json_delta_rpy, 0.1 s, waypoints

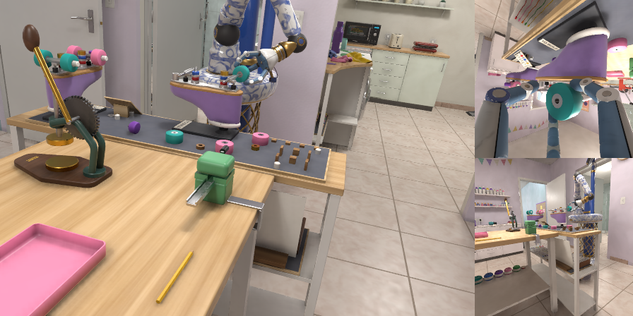R 351 174 993, 61 -63 -48, 79 49 36, 58, tips 0 -35 147, 33 18 147, -33 18 147. Base. Camera 1678 587 1246, -88 -26 -39, -32 94 10

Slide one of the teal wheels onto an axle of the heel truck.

{"arm": {"position": {"x": 2.6, "y": -0.3, "z": -0.3}, "rotation": {"roll": 0.2, "pitch": 0.0, "yaw": 0.2}, "grip": 0.30, "thumb": {"thumb_x": 0.0, "thumb_y": -0.1, "thumb_z": -0.6}, "index": {"index_x": -36.0, "index_y": -5.0, "index_z": -14.0}, "middle": {"middle_x": 33.9, "middle_y": -3.1, "middle_z": -13.0}}, "base": {"forward": 0.3, "left": 0.7, "turn_left": 0.0}}
